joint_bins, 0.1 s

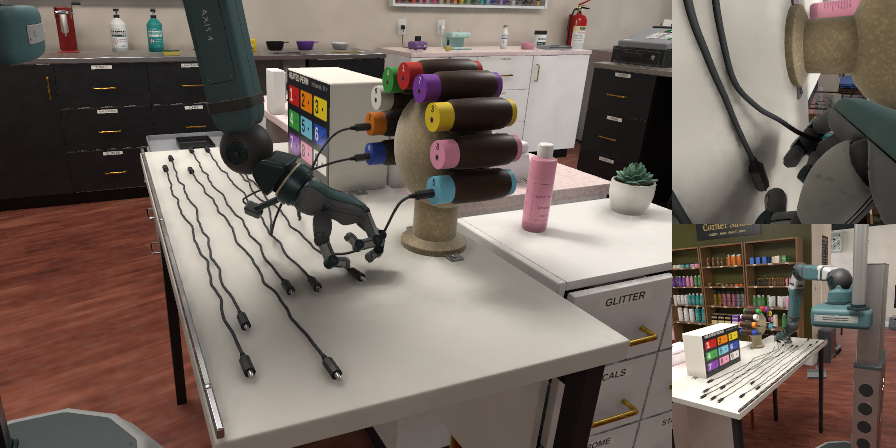R joints 35 75 94 -45 -55, 557 -369 22, 10 -67 -74, 99 10 5, 13, tips 17 27 107, 17 68 108, 6 43 75. Torso joints 787. Camera 254 -1036 370, 34 87 -36, 93 -36 2

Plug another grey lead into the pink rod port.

128 132 125 128 128 36 128 128 128 128 128 128 128 128 128 128
